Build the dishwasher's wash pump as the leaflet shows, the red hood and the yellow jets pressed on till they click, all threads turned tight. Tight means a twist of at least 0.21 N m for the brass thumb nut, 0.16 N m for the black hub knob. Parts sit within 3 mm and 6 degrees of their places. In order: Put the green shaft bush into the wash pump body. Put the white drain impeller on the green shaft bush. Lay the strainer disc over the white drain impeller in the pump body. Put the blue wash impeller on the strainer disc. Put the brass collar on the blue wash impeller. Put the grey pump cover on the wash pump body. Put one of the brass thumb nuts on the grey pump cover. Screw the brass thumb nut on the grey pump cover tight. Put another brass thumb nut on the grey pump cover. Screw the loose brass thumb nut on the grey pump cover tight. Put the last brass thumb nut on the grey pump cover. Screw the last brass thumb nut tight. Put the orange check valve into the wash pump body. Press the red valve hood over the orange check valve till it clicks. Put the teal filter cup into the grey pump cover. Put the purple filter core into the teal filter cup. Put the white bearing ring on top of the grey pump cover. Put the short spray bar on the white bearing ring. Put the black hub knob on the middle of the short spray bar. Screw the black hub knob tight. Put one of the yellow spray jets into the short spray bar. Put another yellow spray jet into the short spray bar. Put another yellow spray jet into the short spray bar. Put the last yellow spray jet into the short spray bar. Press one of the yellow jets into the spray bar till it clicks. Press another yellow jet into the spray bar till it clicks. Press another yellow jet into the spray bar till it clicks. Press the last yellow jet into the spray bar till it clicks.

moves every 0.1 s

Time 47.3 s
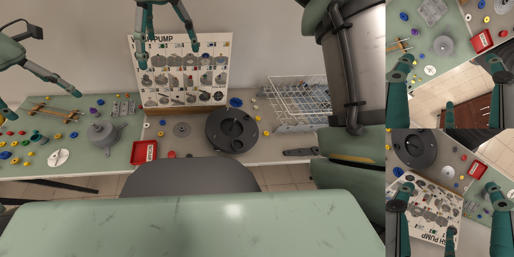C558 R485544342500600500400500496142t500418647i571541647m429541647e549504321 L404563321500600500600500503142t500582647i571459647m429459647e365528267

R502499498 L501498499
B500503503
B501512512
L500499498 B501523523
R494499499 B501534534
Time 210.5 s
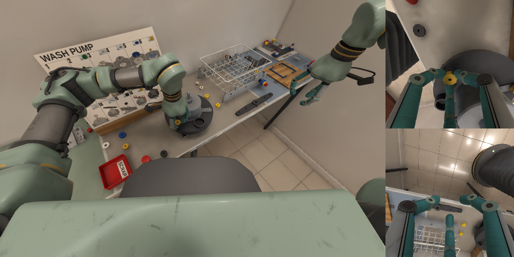C558 R607588344500600501404500473045t500470647i526515646m474515646e639541282 L487614333500600500428500569021t500518646i516491646m483491646e418563324

hold
L499502499
L499505499500501500500
L499505499500507500500
L499501499500515500500
L499499498500520500500
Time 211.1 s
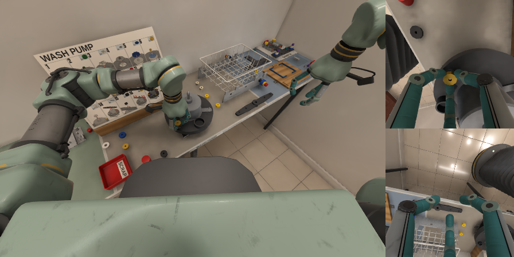C558 R607588344500600501404500473045t500470647i526515646m474515646e639541282 L487616333500600500434500575021t500518646i516491646m483491646e418564324

L499499498500522500500
L499499498500522500500
L499499499500521500500
L499499499500514500500
hold
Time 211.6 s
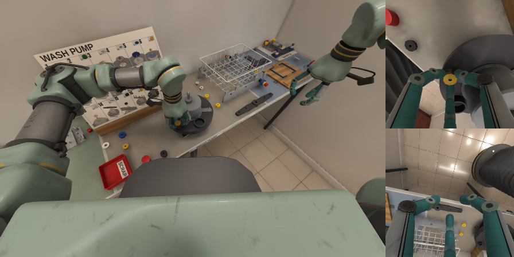C558 R607588344500600501404500473045t500470647i526515646m474515646e639541282 L487616333500600500461500592021t500519646i516491646m483491646e417560324

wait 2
Lt500494497i493505497m508505496
Lt500501500i499500500m501500500
Lt500501500i501499500m499499500
Lt500502500i502499500m498499500
Lt500503500i503498500m497498500
Lt500505500i505497500m495497500
Li505497500m496497500
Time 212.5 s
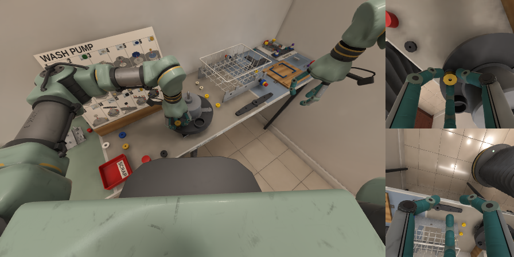C558 R607588344500600501404500473045t500470647i526515646m474515646e639541282 L487616333500600500462500593028t500523646i519489646m480490646e417560324

L499499498t500503500
hold
hold
L496499499500499500500
L491498500500497500500
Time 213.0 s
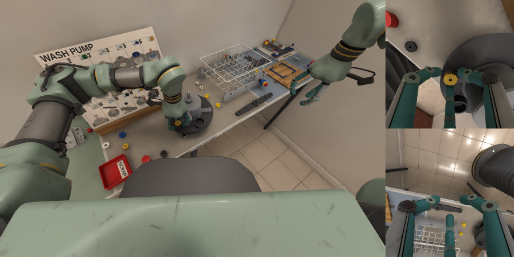C558 R607588344500600501404500473045t500470647i526515646m474515646e639541282 L487616333500600500462500592037t500526646i523487646m477487646e417560324

L488498497500496500500
L488498490
L487499486m502500500
L483499488
L479499495m506502498
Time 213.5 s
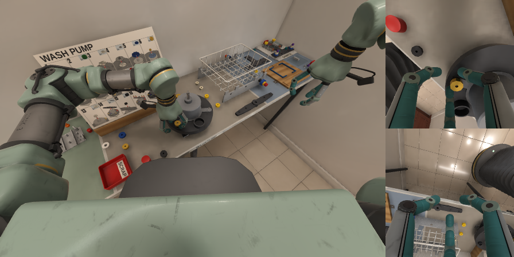C558 R606588344500600501404500473045t500470647i526515646m474515646e638541282 L481616330500600500459500591040t500526646i523487646m473484648e411561322

L478499504m506504498
L483499513
L491499521
L502499522
L513500519
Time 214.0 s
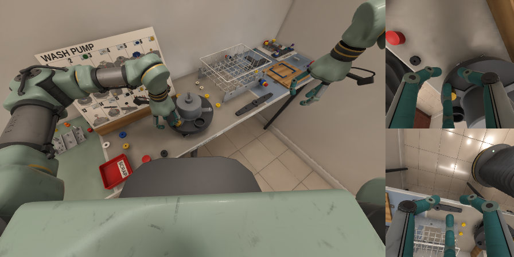C558 R607588345500600501404500473045t500470647i526515646m474515646e639541283 L476616336500600500459500591034t500526646i523487646m485485644e407559320

L520500510m493502502
L522500500m490501503
L519500490m488498504
L514500483m489495504
L506500479m491494503
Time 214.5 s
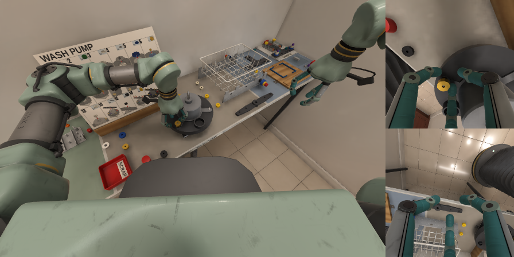C558 R607588344500600501404500473045t500470647i526515646m474515646e639541282 L484616336500600500458500591037t500526646i523487646m475493646e414560323

L498500478m496492502
L490500481m500492501
L483499487m502497500
L480499495m505498499
L479499504m506501499
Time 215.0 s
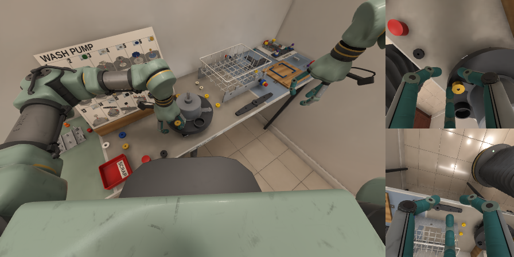C558 R606588344500600501404500473045t500470647i526515646m474515646e639541282 L479616330500600500459500591042t500526646i523487646m470482648e409561321

L484499513m506503498
L491499520m505504498
L502499522m504506498
L512499520m499510499
L520500512m493509502
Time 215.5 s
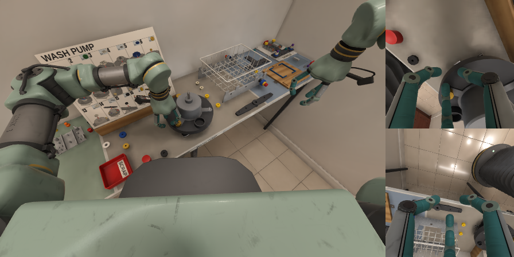C558 R607588345500600501404500473045t500470647i526515646m474515646e639541283 L477616337500600500459500591033t500526646i523487646m487484643e409559321

L523501502m489505504e524505510
L520501491m487500505e518507507
L514500483m489495504
L505499479m492495502
L497499479m495496501
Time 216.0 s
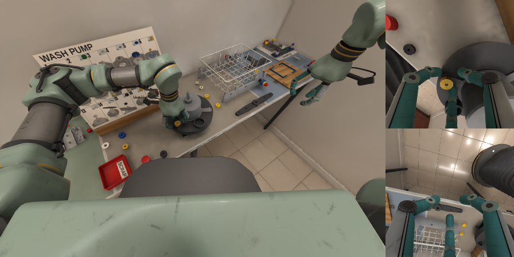C558 R607588344500600501404500473045t500470647i526515646m474515646e638541282 L484616334500600500459500591040t500526646i523487646m471491647e414561323

L489499482m501495500
L483499487m503498500
L480499496m506499499
L479499505m508501499
L483499514m508502498
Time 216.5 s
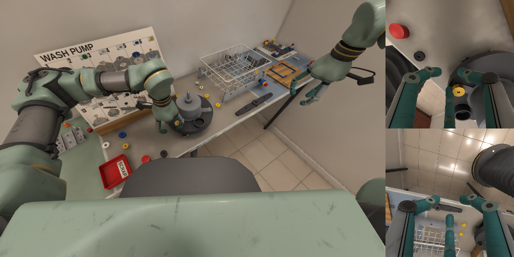C558 R607588344500600501404500473045t500470647i526515646m474515646e639541282 L479616330500600500459500591042t500526646i523487646m471483648e408561320

L491499521m506505498
L502499522m505506498
L512499520
L520500512m494505501
L523501502m490503503
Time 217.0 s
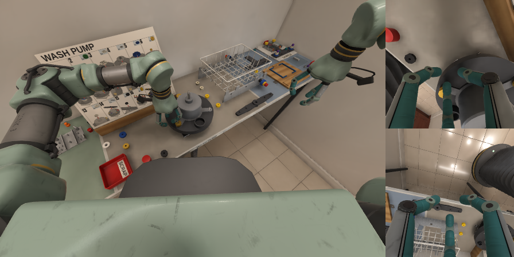C558 R607588345500600501404500473045t500470647i526515646m474515646e639541283 L479616338500600500459500591030t500526646i523487646m488489642e411560322

L520501491m486500505
L514501483m485496505
L511500482m487493505
L510498486m493492503
L509497492m498493501
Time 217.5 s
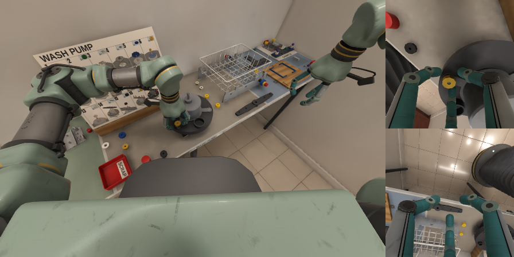C558 R607588344500600501404500473045t500470647i526515646m474515646e639541282 L485616333500600500459500591040t500526646i523487646m471489648e416561323

L506498498m504497499
Lm506499498
L500499500
hold
hold
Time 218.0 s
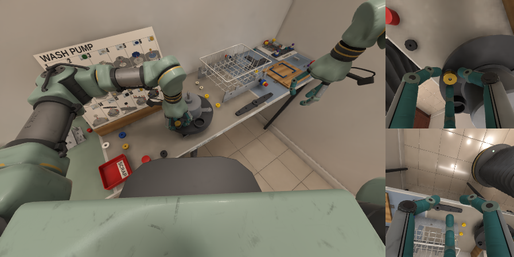C558 R607588344500600501404500473045t500470647i526515646m474515646e639541282 L487616333500600500459500591038t500526646i523487646m476486646e417561324

L494499499
L489500499
L487500494
L487500488
L485500486m503502500
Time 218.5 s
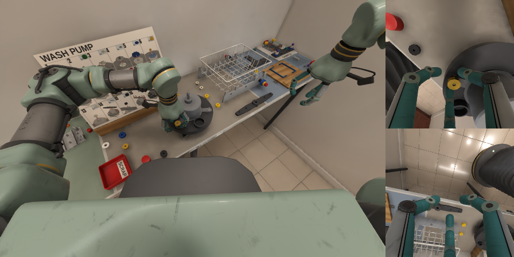C558 R607588344500600501404500473045t500470647i526515646m474515646e638541282 L483616331500600500459500591040t500526646i523487646m473484647e414561323

L481499490m504503499
L478499499m506504499
L479499509m505504499
L487499518
L497499523
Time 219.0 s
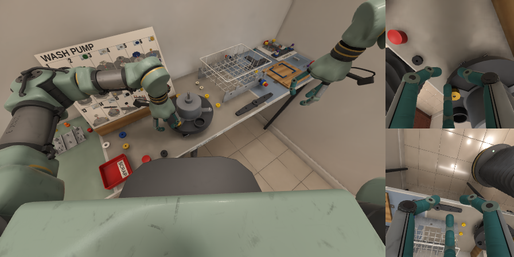C558 R607588345500600501404500473045t500470647i526515646m474515646e639541283 L476616334500600500459500591035t500526646i523487646m483484646e407560320

L508499521
L517500515m494503501
L522501505m491502502
L521501495m488499503
L516500486m488496503
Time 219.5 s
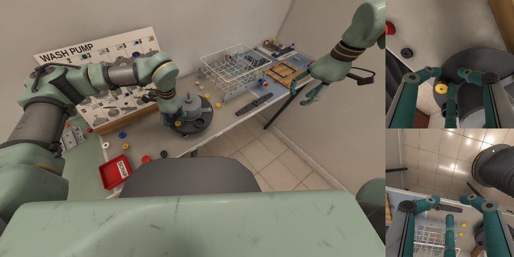C558 R607588344500600501404500473045t500470647i526515646m474515646e639541282 L483616337500600500459500591035t500526646i523487646m477493645e413560322

L510499480m491495503
L501499479m495496502
L493499480
L486499486m501498500
L481499491m505499499
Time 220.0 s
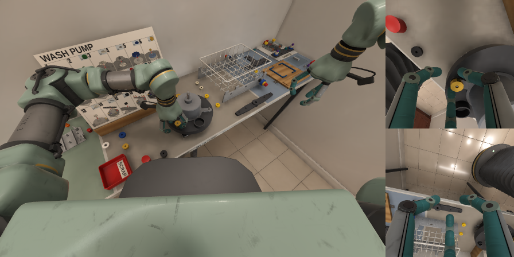C558 R606588344500600501404500473045t500470647i526515646m474515646e639541282 L481616330500600500459500591043t500526646i523487646m468485649e412561322

L479499500m507500498
L479499509m510502498
L486499518m509504498
L496499523m506506498
L508499522m502508499
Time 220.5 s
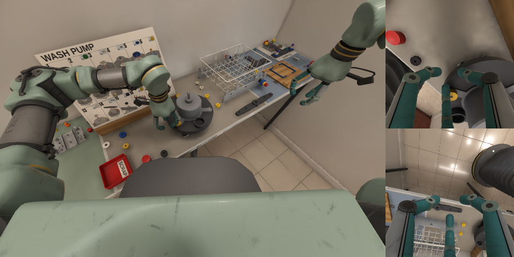C558 R607588345500600501404500473045t500470647i526515646m474515646e639541283 L476616336500600500459500591035t500526646i523487646m485482644e407560320

L517500517m496509500
L522500507m491506502
L521500497m488500504
L516500487m487496505
L510500481m488493505
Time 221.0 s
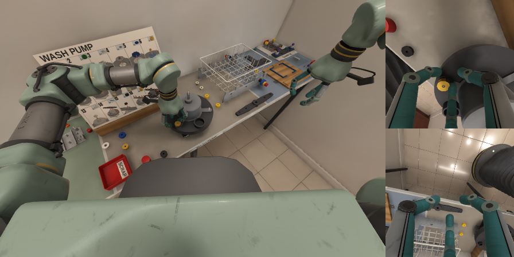C558 R607588344500600501404500473045t500470647i526515646m474515646e639541282 L483616336500600500458500591036t500526646i523487646m476495646e414560322

L502500478m490493503
L494499479m495493502
L486499484m500495500
L481499491m503497500
L479499500m507499499e484502492
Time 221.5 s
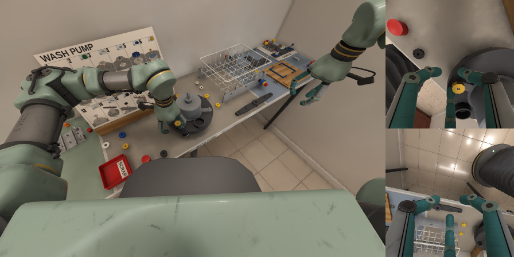C558 R606588344500600501404500473045t500470647i526515646m474515646e639541282 L480616330500600500459500591044t500526646i523487646m467484648e410561322

L480499509m509500498
L487499518m509503498
L496499522
L508499521m504505499
L517499516m499506500
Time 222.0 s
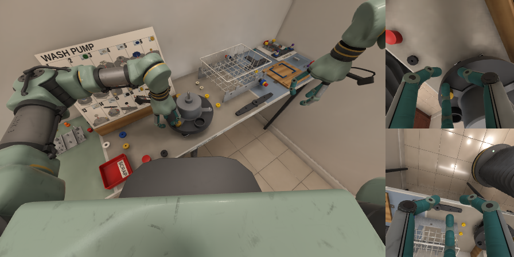C558 R607588345500600501404500473045t500470647i526515646m474515646e639541283 L477616337500600500459500591033t500526646i523487646m488483643e408560321

L522500506m493504502
L522500497m488501504
L518501487m484498505
L513501481m483494506
L511500482m484491506
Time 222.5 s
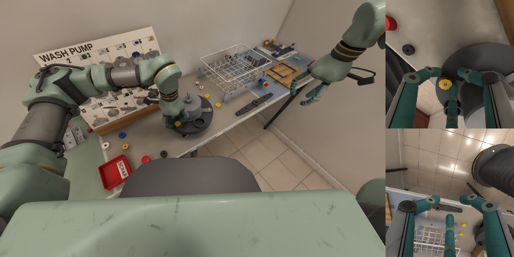C558 R607588344500600501404500473045t500470647i526515646m474515646e639541281 L484616335500600500458500591035t500526646i523487646m476496645e415561323

L511499488m489491504
L508499495m498493501
Lm506498499
Lm508500498
Lm507501498
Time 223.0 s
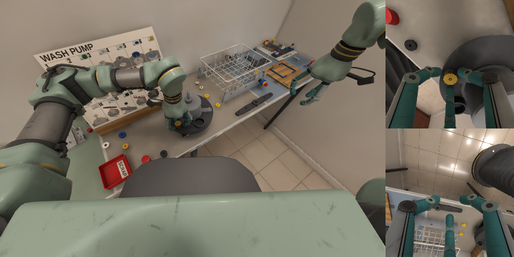C558 R607588344500600501404500473045t500470647i526515646m474515646e639541282 L487616333500600500459500591039t500526646i523487646m474486647e417561324

hold
hold
L494498499
L489498499
L487499494
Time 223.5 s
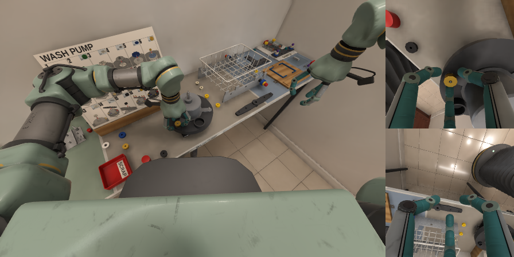C558 R607588344500600501404500473045t500470647i526515646m474515646e638541282 L485616333500600500459500591039t500526646i523487646m475485647e416561324

L488499488
L485499486
L481499491m504503499
L478499500m505504499
L479499509
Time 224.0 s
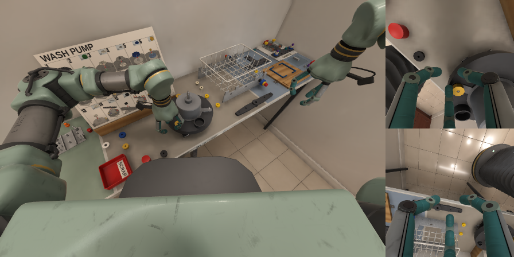C558 R607588344500600501404500473045t500470647i526515646m474515646e639541282 L478616330500600500459500591038t500526646i523487646m477484647e409561321

L487499517m503504499
L497499522
L508499521m498505500
L517500515m494503501
L521500504m491502502
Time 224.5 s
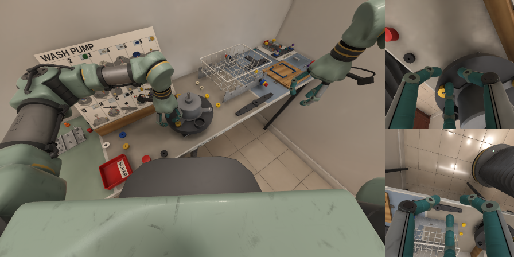C558 R607588345500600501404500473045t500470647i526515646m474515646e639541282 L479616338500600500459500591032t500526646i523487646m483491644e410560321

L521500495m490500503
L516500486m490496503
L510500481m492495502
L501499479m496496501
L493499480
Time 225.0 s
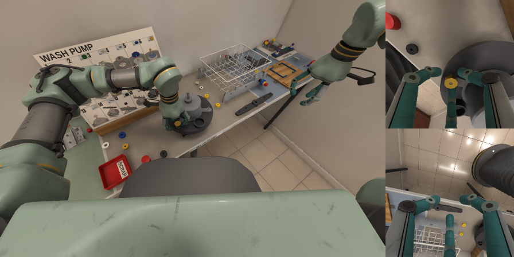C558 R607588344500600501404500473045t500470647i526515646m474515646e638541282 L484616333500600500459500591040t500526646i523487646m470489647e414561323

L486499486m502498500
L481499492m505499500
L479499501m507499499
L479499509m509502498
L486499518m509505498
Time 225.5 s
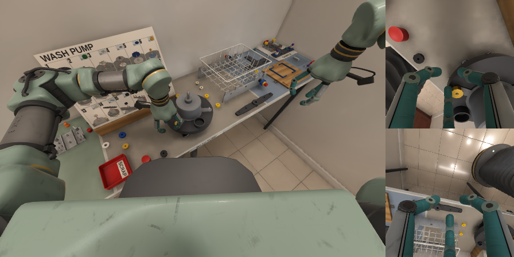C558 R607588345500600501404500473045t500470647i526515646m474515646e639541282 L476616331500600500459500591040t500526646i523487646m476481647e407561320

L496498523m506506498
L508499522m502508499
L516498516m497507500
L518492506m493505502
L517485496501499500500m490501503
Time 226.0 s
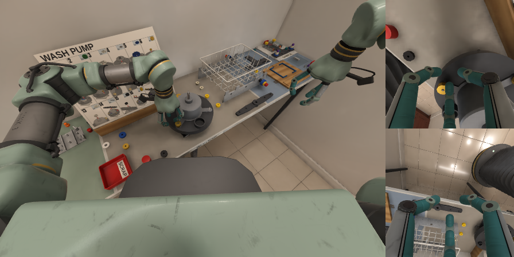C558 R607588344500600501404500473045t500470647i526515646m474515646e639541282 L480615338500600500459500591032t500526646i523487646m483491644e411559322

L520484487502491500500m489498503
L521489482503482499500m492497502
L516498485504476497500m497497501
L507504492503475497500m501498500
L500510497503475496500m502498500
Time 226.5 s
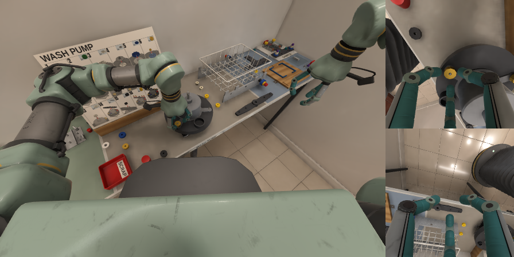C558 R606588344500600501404500473045t500470647i526515646m474515646e638541282 L487613333502600505434498575038t500526646i523487646m476487647e416561324

L498514499503476496500e498524495
L498511499502484497500e499519496
Le501510498
hold
hold
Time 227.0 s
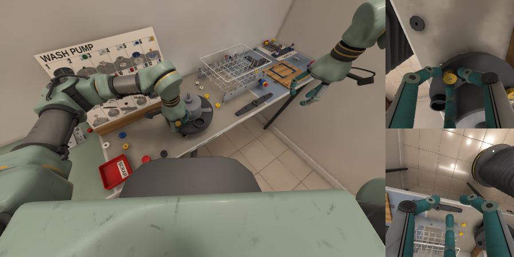C558 R607588344500600501404500473045t500470647i526515646m474515646e639541282 L487616333504600507421499561038t500526646i523487646m476486647e415568322

hold
Lt500497500i497502500m504502500
Lt500491500i496502500
Lt500496500i496502500m505503500
Lt500496500i496502500m505503500
Lt500501500i496502500m504503500
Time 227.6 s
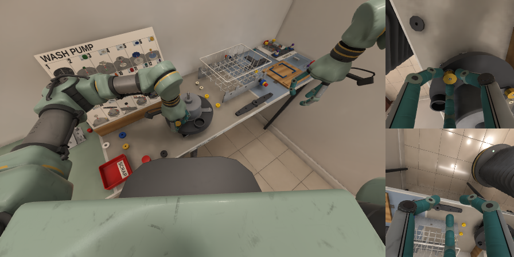C558 R607588344500600501404500473045t500470647i526515646m474515646e639541282 L487617333504600507421499561027t500521646i519489646m481489647e416568322

Li496502500m504502500
Lt500486493i482510490m519511489
Lt500475487i471517479m530517478
Lt500476487i472516479m529517478
L499498499501503500500t500475486i470517477m531518475
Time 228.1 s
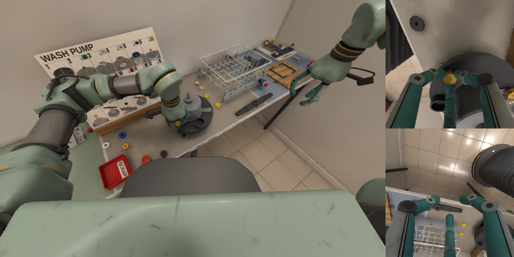C558 R607588344500600501404500473045t500470647i526515646m474515646e639541282 L487617333504600507421499562020t500518645i516492645m484491646e415568322

L499498498501507501500
L499498498501510501500t500477486i471515478m531518476
L500498499501511501500
L500498499501511501500t500475485i470516477m533519473
L500498499500511501500t500472482i466517472m536521468
